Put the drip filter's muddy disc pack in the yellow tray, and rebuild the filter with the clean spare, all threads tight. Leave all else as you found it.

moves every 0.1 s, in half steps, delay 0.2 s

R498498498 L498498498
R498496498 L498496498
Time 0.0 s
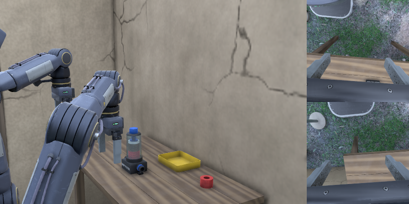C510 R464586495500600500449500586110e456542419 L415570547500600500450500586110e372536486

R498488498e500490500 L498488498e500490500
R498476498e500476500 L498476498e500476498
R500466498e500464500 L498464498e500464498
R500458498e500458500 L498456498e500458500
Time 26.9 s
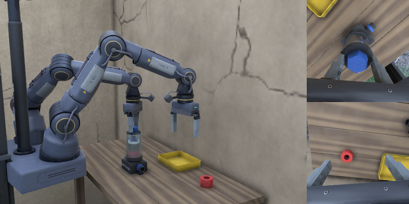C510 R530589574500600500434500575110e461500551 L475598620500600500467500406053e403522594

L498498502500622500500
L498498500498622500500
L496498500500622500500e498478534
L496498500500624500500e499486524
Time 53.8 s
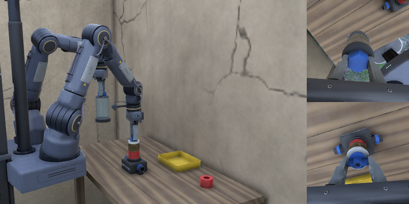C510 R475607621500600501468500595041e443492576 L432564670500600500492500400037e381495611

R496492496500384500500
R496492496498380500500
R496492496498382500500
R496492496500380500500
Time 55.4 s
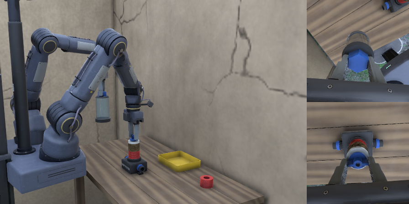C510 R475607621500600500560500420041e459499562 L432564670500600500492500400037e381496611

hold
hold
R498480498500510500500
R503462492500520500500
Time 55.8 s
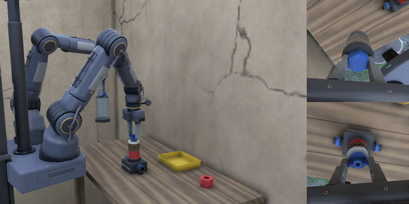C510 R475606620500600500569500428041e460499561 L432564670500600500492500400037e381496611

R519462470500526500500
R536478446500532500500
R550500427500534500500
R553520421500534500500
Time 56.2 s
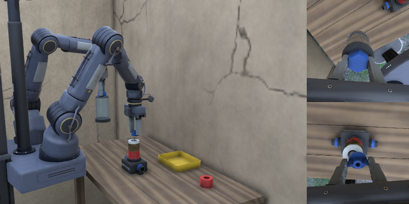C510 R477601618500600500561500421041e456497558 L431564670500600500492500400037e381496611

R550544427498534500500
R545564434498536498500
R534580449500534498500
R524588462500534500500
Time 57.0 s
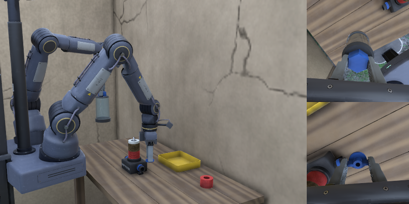C510 R494626594499600500512500401041e465503556 L432564670500600500492500400037e381496611

R500564498500530500500
R498542500500524500535
R498520500
R498504500500504498500
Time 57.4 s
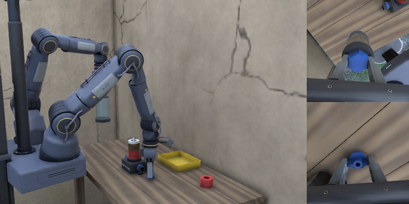C510 R495643593499600500490500401041e475513564 L432564670500600500492500400037e381496611

R498498500
hold
hold
hold
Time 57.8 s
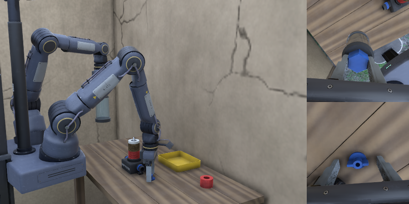C510 R495644593500600500486500401076e476514566 L432564670500600500492500400037e381496611

hold
R498464500
R498430502
R494400503
R489390509
R482388522
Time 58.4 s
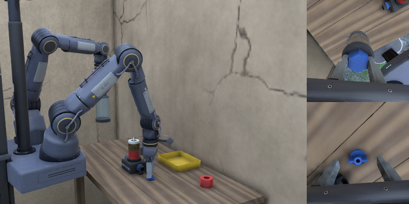C510 R495638593500600500486500401076e473510563 L432564670500600500492500400037e381496611

R474392535
R462404550
R453422565
R441448578
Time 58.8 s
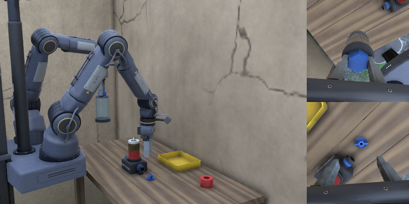C510 R492615597500600500486500401076e459499555 L432564670500600500492500400037e381496611

R437470586
R444498574e503502549
R453518559
R474538533
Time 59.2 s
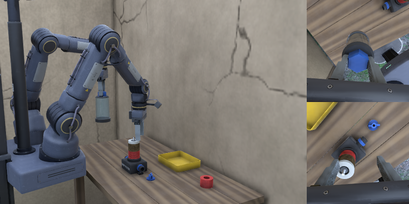C510 R481603612500600500486500401076e454495558 L432564670500600500492500400037e381496611

R489548513
R498536500
R498512498500500500500
hold
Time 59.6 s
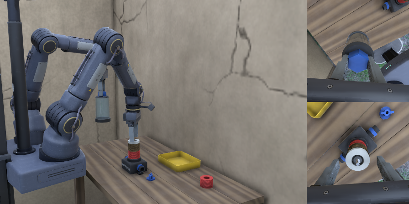C510 R475608621500600500486500401076e457497567 L431564670500600500492500400037e381496611

R496498500500500500467
hold
hold
hold
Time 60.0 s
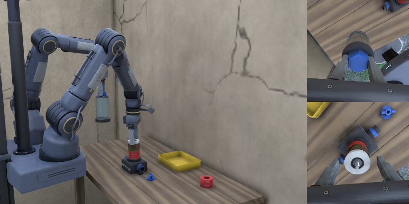C510 R475612620500600500486500401076e458498568 L431564670500600500492500400037e381496611

hold
hold
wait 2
R500472498500500500490
R498448496
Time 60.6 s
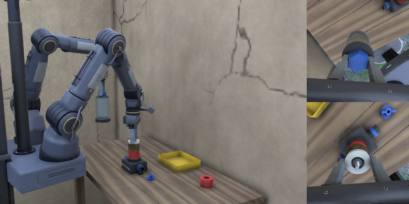C510 R475612621500600500486500401050e458498568 L432564670500600500492500400037e381496611

R498442486
R497452470
R498472439
R497492411
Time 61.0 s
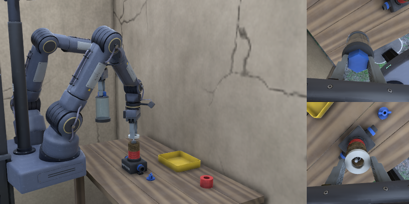C510 R475604619500600500486500401050e454495563 L432564670500600500492500400037e381496611

R497512397
R497528401
R498546407
R497560417
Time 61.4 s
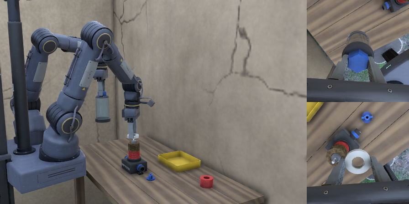C510 R475602603500600500486500401050e447492551 L431564670500600500492500400037e381496611

R497576431
R498586447
R498596460
R497600472
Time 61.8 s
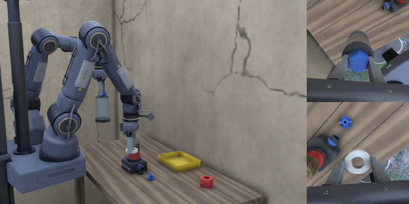C510 R475614586499600500486500401050e447493547 L432564670500600500492500400037e381496611

R496596483
R497584492
R498564498
R498544500500500498526
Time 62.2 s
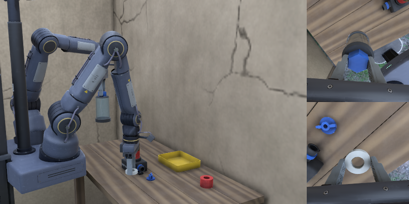C510 R474635579499600500486500401050e464502558 L432564670500600500492500400037e381496611

R498522500
hold
hold
hold
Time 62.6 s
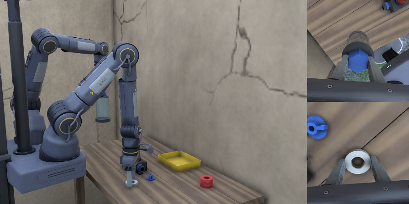C510 R474645579500600500486500401050e471509570 L432564670500600500492500400037e381496611

hold
hold
hold
hold
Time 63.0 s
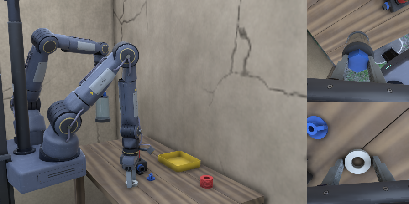C510 R474645579500600500486500401067e471509570 L432564670500600500492500400037e381496611

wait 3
R498466502
R498432502
R498406504
R497396510
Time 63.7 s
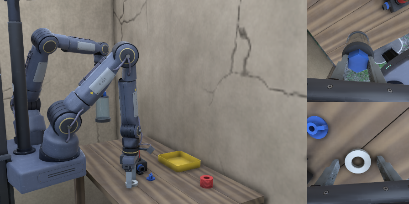C510 R474645579500600500486500401076e470507567 L432564670500600500492500400037e381496611

R498390522
R498390534
R497402550
R497414566
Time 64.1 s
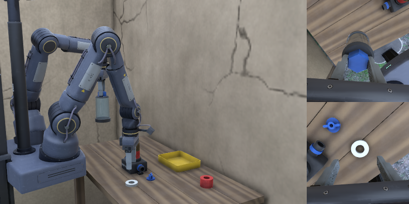C510 R475622581500600500486500401076e453495549 L432564670500600500492500400037e381496611

R499428586
R500444599
R499466604
R498482608
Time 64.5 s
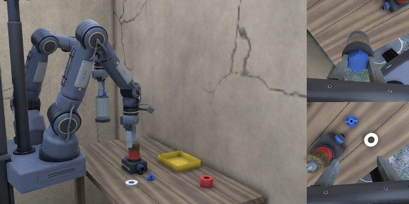C510 R475605592500600500486500401076e444492546 L432564670500600500492500400037e381496611

R496508590e541516571
R497532570e537520568
R498556540
R498572516
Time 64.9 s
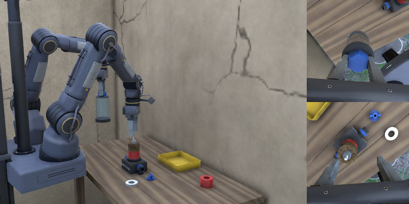C510 R475600615500600500486500401076e452494557 L432564670500600500492500400037e381495611

R498570502
R498560498
R498536498
R498510498500500500500
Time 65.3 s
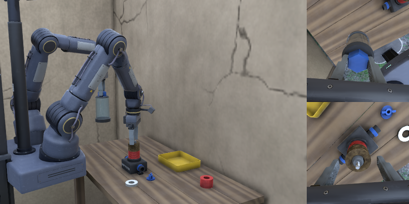C510 R475613621500600500486500401076e459499568 L432564670500600500492500400037e381496611

R498498500
R498498500500500500469
hold
hold
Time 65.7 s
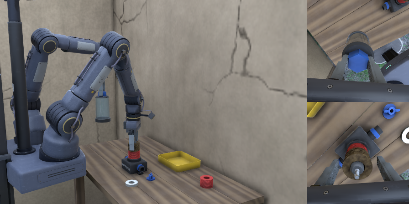C510 R475618620500600500486500401076e461501570 L432564670500600500492500400037e381496611

hold
hold
hold
hold
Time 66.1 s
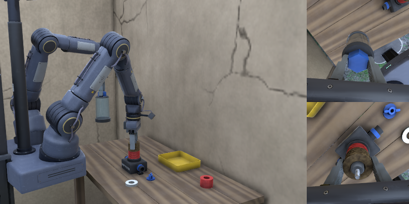C510 R475618621499600500486500401053e461501570 L432564670500600500492500400037e381496611

hold
R498472500500514500490
R498446500500528500500
R498426500500542498500
R498426500500548500500
R506428501500552500500
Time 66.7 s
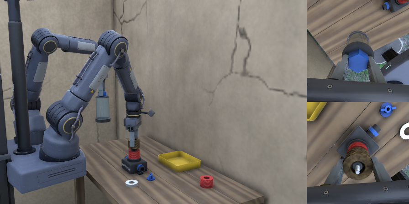C510 R475613621499600500476500403052e459499568 L432564670500600500492500400037e381496611

R519436506500554500500
R549456515498554500500
R578480526498554500500
R595500530500552500500
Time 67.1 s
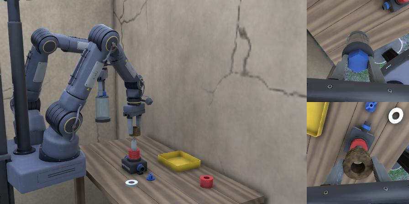C510 R477599621500600500443500418052e452494562 L431564670500600500492500400037e381496611

R601508531500552500500
R597514531500552500500
R595522530500552498500
R593532530500552498500
